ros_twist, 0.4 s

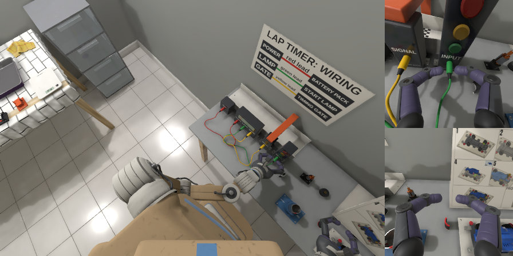R 437 -239 140, 95 0 -31, -1 -100 0, 24, tips 0 -21 130, 0 20 130. L 488 64 37, 88 -10 -47, 2 -97 24, 19, tips 0 18 130, 0 -18 131. Base. Camera 129 124 917, 18 34 -92, 76 -64 -9

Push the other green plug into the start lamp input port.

right_twist: {linear: {x: 0.000, y: 0.000, z: 0.000}, angular: {x: 0.00, y: 0.00, z: 0.00}}
right_gripper: {position: 0.024}
right_thumb: {thumb_x: 0.000, thumb_y: 0.000, thumb_z: 0.000}
right_index: {index_x: 0.000, index_y: 0.000, index_z: 0.000}
left_twist: {linear: {x: -0.030, y: 0.012, z: 0.065}, angular: {x: 0.05, y: -0.03, z: 0.00}}
left_gripper: {position: 0.023}
left_thumb: {thumb_x: 0.000, thumb_y: 0.004, thumb_z: 0.001}
left_index: {index_x: 0.000, index_y: -0.004, index_z: 0.000}
cmd_vel: {linear: {x: 0.000, y: 0.000}, angular: {z: 0.000}}
